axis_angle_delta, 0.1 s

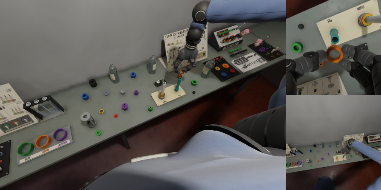R 619 -501 222, -2 2 -100, 35 94 1, 24, tips 0 -24 176, 15 24 178, -15 22 177. Base. Head -21 57. Camera 122 -35 890, 51 -19 -84, -36 -93 0

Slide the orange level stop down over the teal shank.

position: -0.6 0.2 -0.7; rotation: -0.94 -0.35 0.02 0.3; gripper: 0.9; thumb: 0.0 0.7 -0.2; index: 0.0 -0.5 -0.2; middle: 0.0 -0.4 -0.1
head: 0.2 0.0
